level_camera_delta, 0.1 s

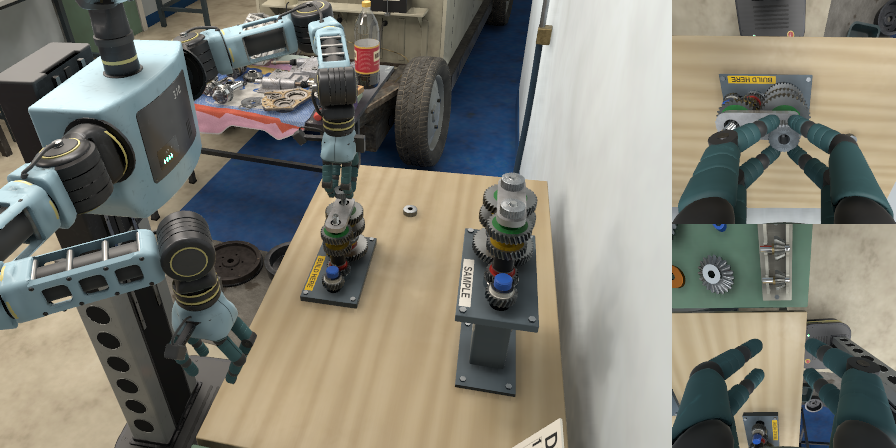R -207 662 559, 0 100 0, -97 0 24, 43, tips 19 -30 131, 19 29 131, -19 30 131, -19 -30 131. L -18 646 981, 0 100 0, 24 0 97, 8, tips 19 11 130, 19 -12 131, -19 -11 130, -19 11 130. Base. Camera 828, -3 60 80, 100 5 0

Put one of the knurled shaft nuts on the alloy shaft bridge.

R500500500t500500500i500500500m500500500r500500500 L501500502500500500492t499492497i500514494m500512495r500486494 B500500500
